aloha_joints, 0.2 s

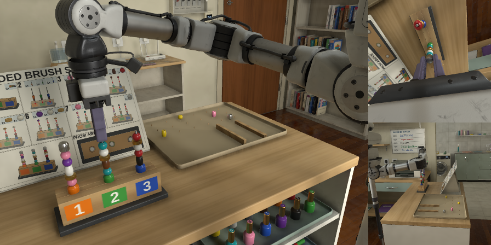R joints -5 97 -77 99 98 -102 -159, 535 412 183, 2 -1 -100, -99 10 -2, 18. Torso joints 656. Base. Camera -18 516 426, 81 -44 -39, -49 -87 -3
[-0.089, 1.698, -1.349, 1.722, 1.719, -1.783, -2.772, 0.16, 0.656, 0.000, 0.000, 0.000]

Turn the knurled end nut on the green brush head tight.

[-0.084, 1.718, -1.369, 1.724, 1.733, -1.760, -2.286, 0.10, 0.657, 0.000, 0.000, 0.000]
